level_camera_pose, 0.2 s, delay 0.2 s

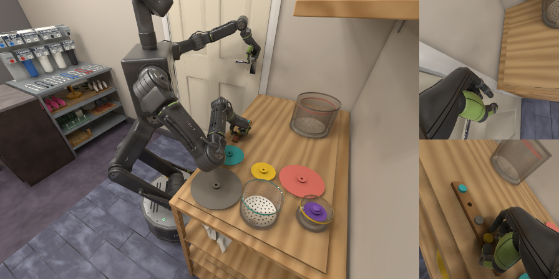R 143 617 814, 3 100 2, 99 -3 9, 15, tips 17 26 106, 17 68 107, 6 44 74, -10 40 66, -21 39 60. L 253 376 1265, -17 99 -2, -98 -17 -10, 3, tips 15 -33 124, 16 -60 126, 7 -43 74, -10 -40 66, -21 -39 60. Base. Camera 635, -2 62 78, 100 3 0
R536654453503600502599497509015t500500500i500500500m500500500r500500500l500500500 L563594566483599498402483490003t500500500i500500500m500500500r500500500l500500500 B500500500

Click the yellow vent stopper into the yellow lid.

R536655454503600502599497510015t499500500 L563594566483599498402483490004t500501500m499500500
